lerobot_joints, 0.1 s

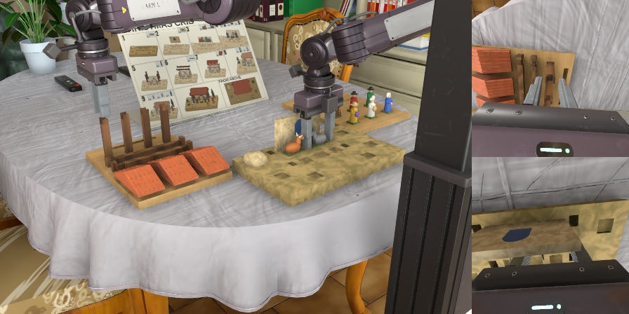R joints -16 7 -43 88 26 -72 19, 260 -44 814, 0 -4 -100, -1 -100 4, 58. L joints 19 4 16 65 14 -85 59, 524 367 907, 0 0 -100, 100 -1 0, 28. Torso joints 945. Base. Camera -487 718 1252, 74 -52 -42, -58 -81 -2
{"right_j1.pos": -15.8, "right_j2.pos": 6.6, "right_j3.pos": -42.9, "right_j4.pos": 88.0, "right_j5.pos": 26.2, "right_j6.pos": -71.6, "right_j7.pos": 18.7, "right_grip.pos": 53, "left_j1.pos": 19.0, "left_j2.pos": 4.0, "left_j3.pos": 15.7, "left_j4.pos": 65.5, "left_j5.pos": 14.5, "left_j6.pos": -84.7, "left_j7.pos": 58.7, "left_grip.pos": 26, "t1.pos": 945.4, "forward.pos": 0.0, "left.pos": 0.0, "turn_left.pos": 0.0}

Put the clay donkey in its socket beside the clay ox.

{"right_j1.pos": -15.6, "right_j2.pos": 6.4, "right_j3.pos": -43.2, "right_j4.pos": 87.7, "right_j5.pos": 26.3, "right_j6.pos": -71.5, "right_j7.pos": 18.8, "right_grip.pos": 55, "left_j1.pos": 19.1, "left_j2.pos": 4.0, "left_j3.pos": 15.8, "left_j4.pos": 65.4, "left_j5.pos": 14.5, "left_j6.pos": -84.7, "left_j7.pos": 58.7, "left_grip.pos": 26, "t1.pos": 945.2, "forward.pos": -0.2, "left.pos": 0.0, "turn_left.pos": 0.0}
